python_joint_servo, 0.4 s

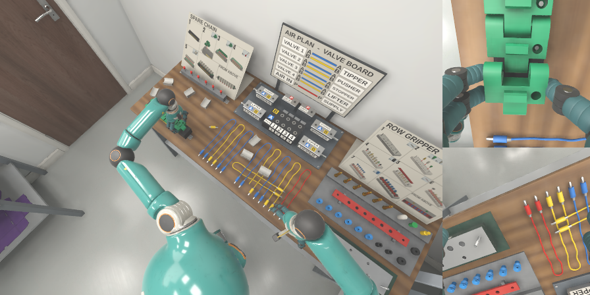R joints 126 39 -55 103 112 -108 8, 372 11 1088, 0 0 -100, 0 100 0, 126, tips 0 -75 146, 12 74 147, -12 74 147. L joints -40 78 71 92 -87 102 2, 230 663 941, -1 -2 -100, 95 32 -2, 49, tips 0 33 145, 12 -33 147, -12 -33 146. Torso joints 406. Base. Camera 203 96 1905, 14 34 -93, 86 -51 -6
right.servo_j([2.204, 0.684, -0.968, 1.795, 1.959, -1.891, 0.144])
right.gripper.move(0.126)
right.move_thumb(0.000, -0.075, 0.146)
right.move_index(0.012, 0.074, 0.147)
right.move_middle(-0.012, 0.074, 0.147)
left.servo_j([-0.691, 1.354, 1.243, 1.612, -1.519, 1.780, 0.037])
left.gripper.move(0.049)
left.move_thumb(0.000, 0.033, 0.145)
left.move_index(0.012, -0.033, 0.147)
left.move_middle(-0.012, -0.033, 0.146)
torso.move(0.406)
base.move(0.000, 0.000, 0.000)

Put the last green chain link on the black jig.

left.servo_j([-0.684, 1.344, 1.205, 1.622, -1.528, 1.747, 0.039])
left.gripper.move(0.035)
left.move_thumb(0.000, 0.003, 0.135)
left.move_index(0.012, -0.008, 0.140)
left.move_middle(-0.012, -0.010, 0.140)
